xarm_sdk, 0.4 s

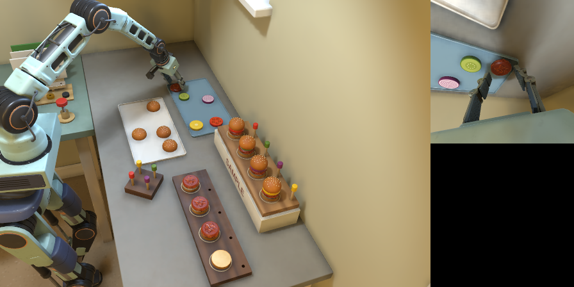R 525 536 43, 30 36 -88, -77 64 0, 62. Base. Camera 426 -918 1044, 15 71 -69, 99 -16 4
arm.set_servo_cartesian([525.2, 536.1, 43.1, 180.0, 28.2, -129.7])
arm.set_gripper_position(384)
base.move(0.0, 0.0, 0.0)

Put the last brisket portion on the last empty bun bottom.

arm.set_servo_cartesian([525.6, 536.1, 32.3, 180.0, 28.4, -129.3])
base.move(0.0, -0.1, 0.0)
